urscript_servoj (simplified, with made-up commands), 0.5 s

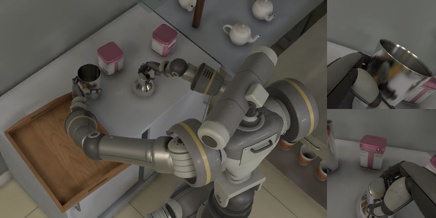R joints 45 11 -44 79 22 -50 54, 662 42 87, 3 50 -87, 100 -4 1, 53, tips 13 7 104, 18 75 106, 3 72 105, -10 72 102, -23 73 92. L joints 66 41 -93 50 -130 -25 -74, 734 259 88, 40 -85 -35, -91 -42 0, 81, tips 13 17 100, 17 -91 103, 3 -94 103, -10 -94 100, -24 -91 83. Torso joints 234. Camera -335 620 1715, 43 -30 -85, -47 -88 8
right: servoj([0.7906, 0.1864, -0.7609, 1.3711, 0.3775, -0.8813, 0.9430])
right: rq_move(87)
right: set_thumb([0.013, 0.007, 0.104])
right: set_index([0.018, 0.075, 0.106])
right: set_middle([0.003, 0.072, 0.105])
right: set_ring([-0.010, 0.072, 0.102])
right: set_little([-0.023, 0.073, 0.092])
left: servoj([1.1565, 0.7109, -1.6173, 0.8660, -2.2741, -0.4449, -1.2914])
left: rq_move(0)
left: set_thumb([0.013, 0.017, 0.100])
left: set_index([0.017, -0.091, 0.103])
left: set_middle([0.003, -0.094, 0.103])
left: set_ring([-0.010, -0.094, 0.100])
left: set_little([-0.024, -0.091, 0.083])
set_torso([0.234])

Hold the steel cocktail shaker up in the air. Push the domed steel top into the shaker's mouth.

right: rq_move(103)
right: set_thumb([0.013, 0.008, 0.104])
right: set_index([0.018, 0.068, 0.106])
right: set_middle([0.003, 0.069, 0.105])
right: set_ring([-0.010, 0.062, 0.102])
right: set_little([-0.023, 0.062, 0.092])
left: set_thumb([0.012, 0.008, 0.104])
left: set_index([0.017, -0.093, 0.103])
left: set_middle([0.003, -0.085, 0.105])
left: set_ring([-0.010, -0.084, 0.102])
left: set_little([-0.024, -0.085, 0.087])
